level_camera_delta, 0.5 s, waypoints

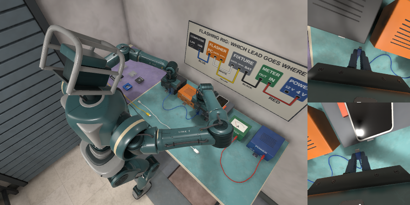R 223 843 565, -1 100 0, 61 1 -80, 15. L 67 842 738, 1 100 -1, 75 -2 -66, 11. Base. Camera 904, -5 79 61, 100 6 0

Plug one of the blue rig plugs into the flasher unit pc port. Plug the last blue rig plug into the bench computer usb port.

R496500508500489500485 L508500493499511499489 B500500500
